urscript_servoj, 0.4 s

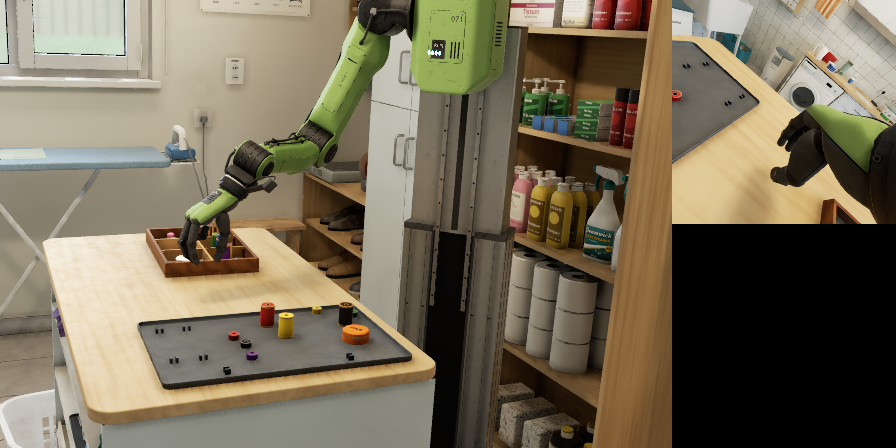R joints 2 24 93 -64 39, 497 -364 97, 2 -3 -100, 83 -55 3, 34, tips 15 22 124, 24 71 126, 7 71 126, -10 40 66. Torso joints 927. Base. Camera 1873 523 574, -89 -39 -24, -41 91 5
servoj([0.0343, 0.4192, 1.6283, -1.1114, 0.6870])
rq_move(165)
set_thumb([0.015, 0.022, 0.124])
set_index([0.024, 0.071, 0.126])
set_middle([0.007, 0.071, 0.126])
set_ring([-0.010, 0.040, 0.066])
set_torso([0.927])
set_base([0.000, 0.000, 0.0000])

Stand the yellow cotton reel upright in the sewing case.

servoj([0.0265, 0.4249, 1.6364, -1.1097, 0.6940])
set_thumb([0.015, 0.023, 0.124])
set_ring([-0.010, 0.040, 0.065])
set_base([0.014, 0.001, 0.0819])
